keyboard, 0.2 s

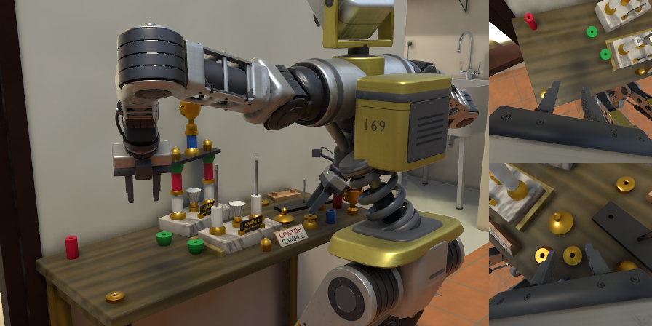R 188 491 1470, -60 80 -1, -1 0 100, 52. L -214 326 1063, -10 90 41, 97 0 23, 40. Base. Camera 532, 0 24 97, 100 1 0

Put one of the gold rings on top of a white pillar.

R> f5 w1
